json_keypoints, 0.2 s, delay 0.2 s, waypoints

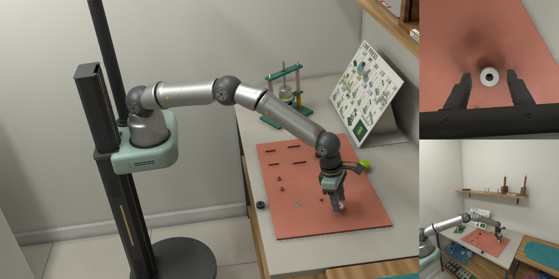R 660 -421 38, 15 -9 -99, -52 -85 0, 50. Base. Camera 310 -1575 1086, -2 84 -54, 99 -6 -13
{"arm": {"points": [642.1, -410.6, 156.5, 677.8, -391.4, 38.2, 641.5, -450.9, 38.2]}, "base": [0.0, 0.0, 0.000]}

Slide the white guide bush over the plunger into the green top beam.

{"arm": {"points": [643.2, -410.3, 150.7, 678.4, -391.1, 32.4, 642.6, -450.9, 32.6]}, "base": [0.0, -0.6, 0.000]}
